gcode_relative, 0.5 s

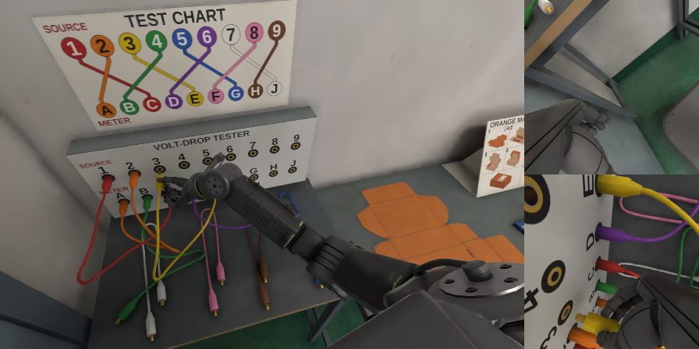R 621 16 1080, 68 72 11, -1 16 -99, 13, tips 12 27 104, 20 52 105, 5 54 105, -9 36 47, -19 35 43. L 124 223 792, -34 6 -94, -94 4 34, 81, tips 13 10 103, 18 -89 104, 3 -90 105, -11 -90 102, -24 -88 86. Base. Head -26 47. Camera 123 -34 1574, 61 -30 -73, -43 -90 0

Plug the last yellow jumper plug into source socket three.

T1 G91 G1 X12.1 Y-1.7 Z0.1 A0.0 B0.0 C-0.8 S0.0
T1 M100 (thumb) 1.0 0.1 0.6
T1 M100 (index) -0.2 -0.2 -0.9
